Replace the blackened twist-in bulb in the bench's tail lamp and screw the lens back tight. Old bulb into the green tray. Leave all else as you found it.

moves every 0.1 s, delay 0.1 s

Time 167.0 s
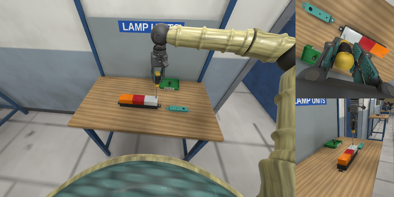C548 R513597388500600501401500511032e624538339

R499504500499550500500e497490499
R500504501499550500500e498490498
R500504501499550501500e498489497
R500504500499547500500e498491498
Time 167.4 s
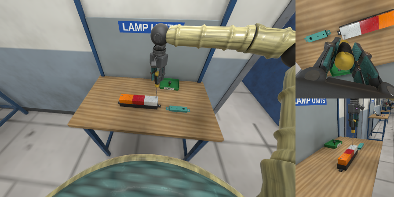C548 R513598389500600500435500576032e623533338

R500504500499529500500
R499504500499510500500
hold
hold
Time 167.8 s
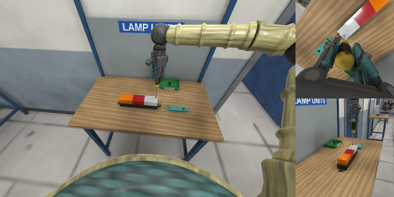C548 R513598389500600500457500590032e623531337

R500498499499501500500
R500494499499499500500
R500494499499480500500e501504501
R499497499500459500500e502511503
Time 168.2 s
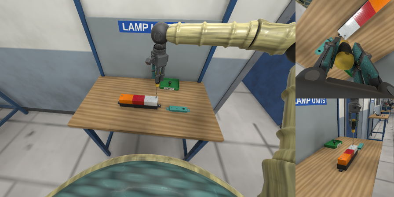C548 R513596388500600499446501584032e623531337

R500500500500451500500e502514504
R500500500500450499500e502514504
R500500499500449499500
R500499498500449500500e502511502
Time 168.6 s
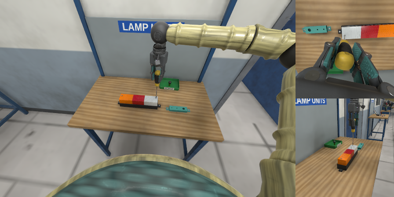C548 R513596388501600499403501523032e623536339

R500499499500449500500e503515503
R501501500500449500500
R500500500500449500500e502510502
R499500499500449500500e501513503
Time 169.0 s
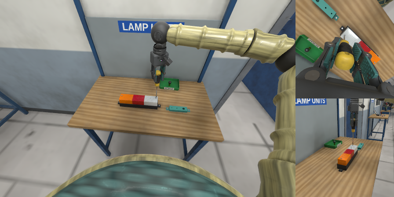C548 R514596388500600500414500448032e625542340

R500500499500449499500e502511502
R501500500500450499500e501510502
R500500500500449500500e501510502
R500499500500449500500e500509502
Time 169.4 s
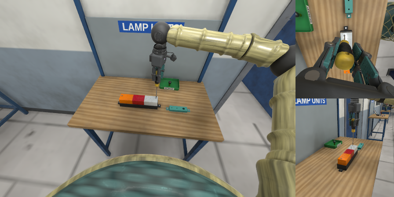C548 R514596388500600500475500403032e625547341

R500500500500449500500e500510502
R500500501500449500500e500510502
R500500501500449499500e500509502
R500500500500449499500e500509502
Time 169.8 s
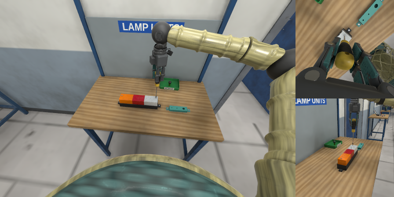C548 R514596388500600501550500414032e625551341

R500500500500449500500
R500499501500449500500e501508501
R499499501500449500500e498511503
R499500501500449500500e497509503
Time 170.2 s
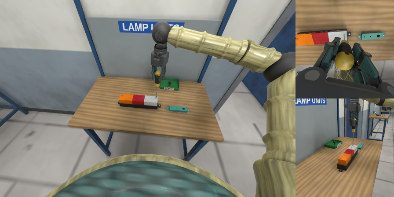C548 R514596389499600501597501474032e625555342

R499500500500449499500e499508502
R499499500500449500500
R499500500499450500500e498506502
R499504500500480500500
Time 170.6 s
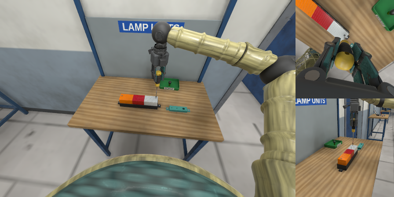C548 R514596389499600500587501549032e625558343

R500510500500521500500e500502500
R501508499500543500500e501499499
R500505499500549500500e501497499
R500505499500550500500e501497499
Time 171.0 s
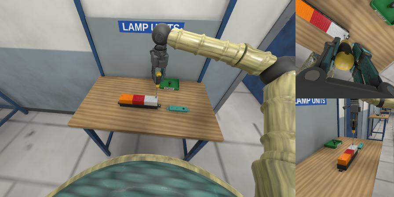C548 R514598389499600501600501502032e625557343

R500505500500550500500e500495499
R500505499500550500500e502495498
R500505499500550500500e500494499
R500505499500550500500e500494499
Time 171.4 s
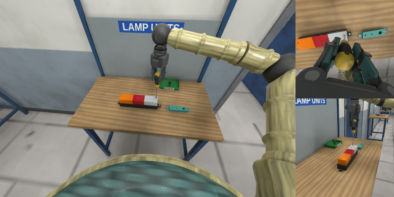C548 R514598388499600501574501433032e626554342

R500505500499550500500e500494499
R499505500499550500500e499492499
R499505499500550500500e499493499
R499505499500550500500e498495500
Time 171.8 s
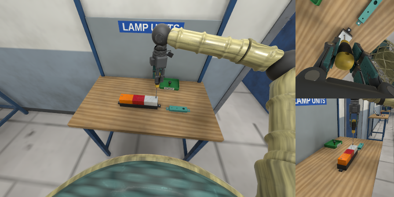C548 R514598388500600501508501400032e626550341

R499505500499550500500e498493500
R499505500499550500500e497492500
R499504500499551500500e499493499
R499504500499550500500e499493499
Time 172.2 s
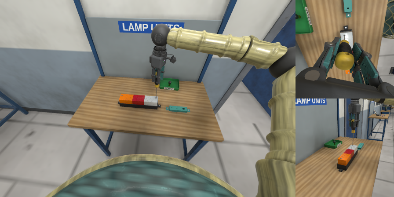C548 R514598388500600501437501422032e625547341

R499504500499550500500e498491499
R499504500499550500500e497490499
R499504500499550500500e498492499
R499504500499550500500e497493500
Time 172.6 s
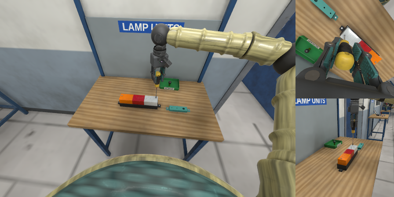C548 R514598388500600501401500486032e625542340

R499504500499551500500e498492499
R499504500499551500500e497491499
R499504501499550500500e499491498
R500504501499549500500e498490498
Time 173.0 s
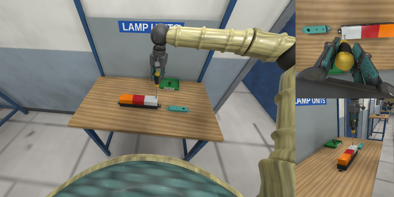C548 R513598388500600500419500559032e624538339

R500504501499549500500e498490498
R500504500500536500500e499493498
R500504500500515500500
R500504500
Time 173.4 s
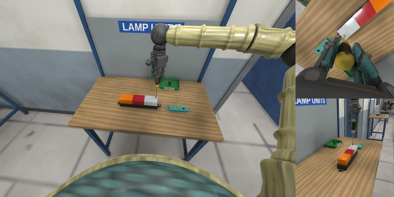C548 R513598389500600500457500590032e623534338

hold
hold
R500500500
R500495500499501500500
R500493499499486500500e501501500
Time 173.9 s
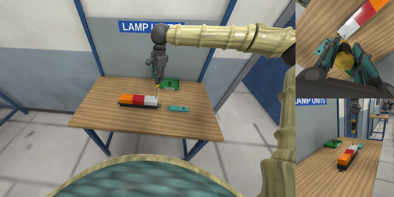C548 R513597388500600500458500591032e623534338

R500495499500465500500e501507502
R500499499500453500500e502512503
R500500499500449500500e501513504
R499500499500449500500e502512503
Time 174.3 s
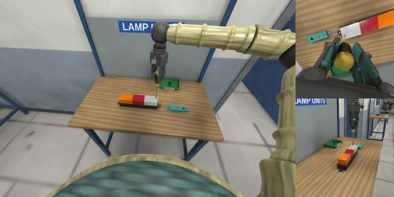C548 R513596388500600499412500547032e624538339

R499500499500449499500e501511503
R500500499500449499500e501512503
R500500499500449500500
R501500499500449500500e503510501
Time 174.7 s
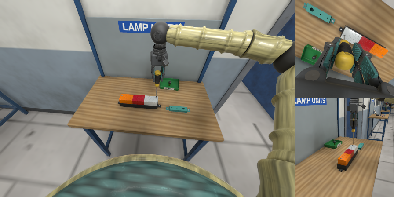C548 R514596388500600500404500472032e624542340

R501499499500449500500e501511502
R500501500500449499500e501510502
R500500501500449499500e501510502
R500500500500449500500e501511502
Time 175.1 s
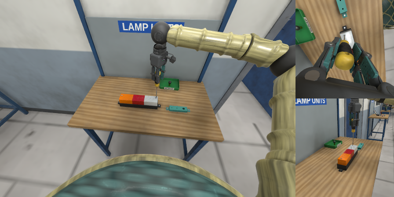C548 R514596388501600500452501412032e625547341

R500500500500449500500e500509502
R501499500500449500500e500510502
R500500500500449500500
R500500501500449499500e499508502
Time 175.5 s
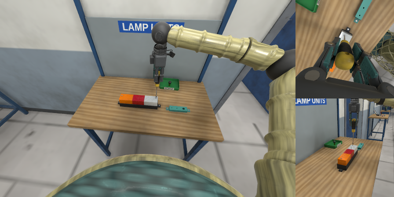C548 R514596388500600501527501404032e626551341

R500499501500449499500e500510502
R499500501500449500500e499508502
R499500500500449500500e499508502
R500500500500449500500e499509502
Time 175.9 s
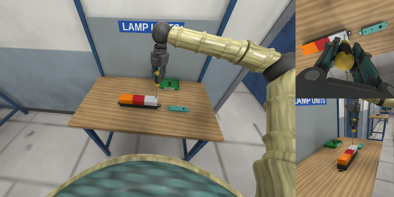C548 R514596388500600501587501451032e625555342

R499500500500449500500e498507502
R499500501500449499500e498506502
R499500500500449499500e499509502
R499499500499449500500
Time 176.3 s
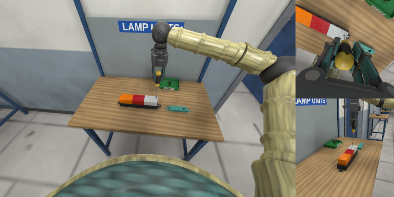C548 R514596389500600500596500526032e625558343

R499502500500468500500e499504501
R500508500500508500500e501505500
R500510500500539500500e502501499
R501505499500548500500e503497498
